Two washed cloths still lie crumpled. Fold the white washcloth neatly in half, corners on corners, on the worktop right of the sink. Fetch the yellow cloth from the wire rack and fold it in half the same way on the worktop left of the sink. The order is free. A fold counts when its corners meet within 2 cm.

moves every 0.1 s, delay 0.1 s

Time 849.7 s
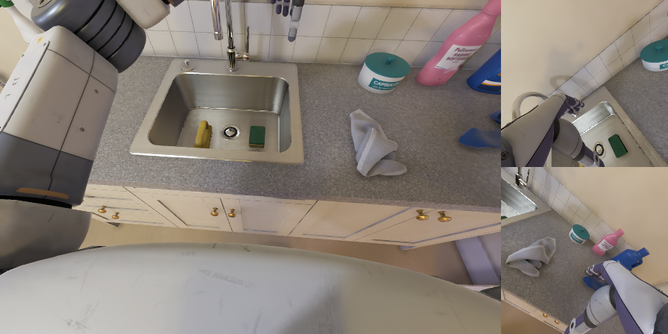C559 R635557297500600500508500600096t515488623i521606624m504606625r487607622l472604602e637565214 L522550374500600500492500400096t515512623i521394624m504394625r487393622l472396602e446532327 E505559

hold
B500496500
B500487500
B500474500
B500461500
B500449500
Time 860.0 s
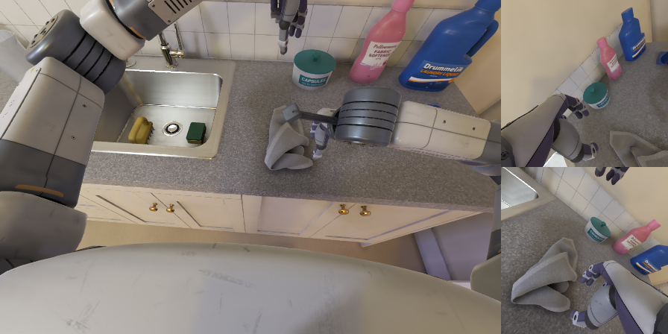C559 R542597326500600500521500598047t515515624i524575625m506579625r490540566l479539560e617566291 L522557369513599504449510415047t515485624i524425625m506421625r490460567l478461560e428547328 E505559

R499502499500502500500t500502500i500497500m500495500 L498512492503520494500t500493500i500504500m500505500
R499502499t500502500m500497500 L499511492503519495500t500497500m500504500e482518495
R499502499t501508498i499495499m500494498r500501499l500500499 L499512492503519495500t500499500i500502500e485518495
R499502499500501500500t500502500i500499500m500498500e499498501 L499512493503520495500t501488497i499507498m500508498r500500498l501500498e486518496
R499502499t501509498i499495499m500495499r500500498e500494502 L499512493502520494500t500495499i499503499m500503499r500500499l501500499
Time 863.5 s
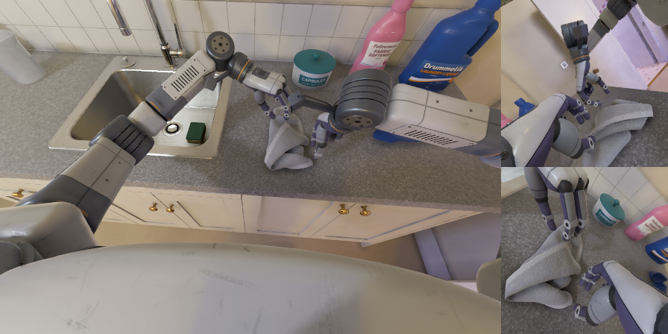C559 R546605329494596473523527593034t515522624i523571625m506571625r490540566l479539559e621561288 L521598353542588481420547537030t515476624i524430625m506431625r490460566l479461560e427586318 E505559

R500514513493498502500
R493513512
R487509511499500500500
R485503511
R483500510
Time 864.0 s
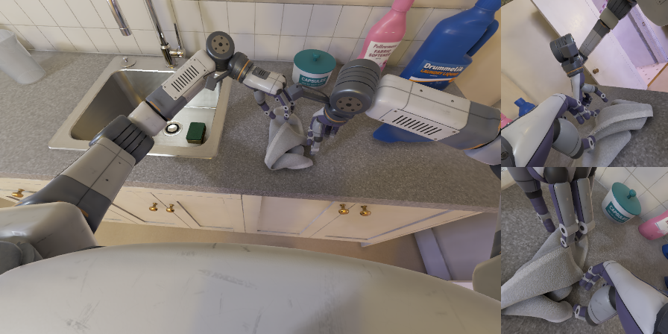C559 R543610335492594466521535591034t515522624i523571625m506571625r490540566l479539559e617564292 L521598353542588481420547537030t515476624i524430625m506431625r490460566l479461560e428586318 E505559

R484499509e486498514
R489499506
hold
hold
hold
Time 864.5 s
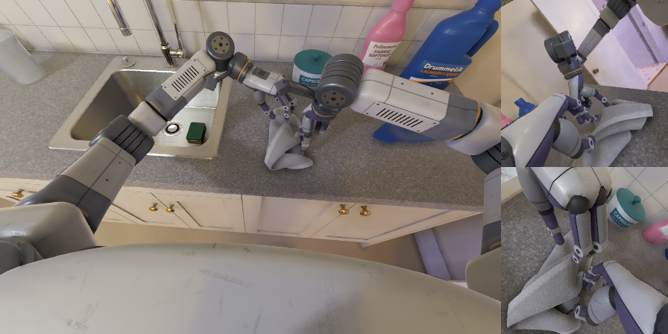C559 R538610337493594466521534592034t515522624i523571625m506571625r490540566l479539559e613563296 L521598353542588481420547537030t515476624i524430625m506431625r490460566l479461560e428586318 E505559

L501505499t500496500i500504500m500504500
L502510498
L503514497
L504514497t500496499l500500499
L505510497t501485496i499506499m500507498r500500497l500500498
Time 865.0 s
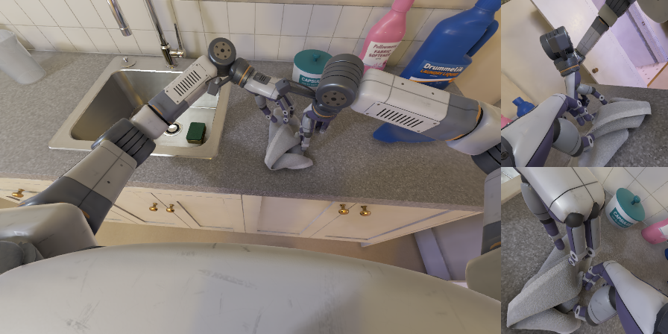C559 R539610337492594467521534592034t515522624i523571625m506571625r490540566l479539559e613563296 L522603352542588480420547537022t515471624i524434625m506435625r490460566l479461560e428588317 E505559

L506506496t500496499i500502499m500502499r500500499l500500499
L507503495t501488497i499506499m500507498r500500498l501500498
R501500500 L508502494t499508502i501497501m500496501r500500502l501500501
R504498499 L508500495t499508502
R508494496 L508498495l500500502
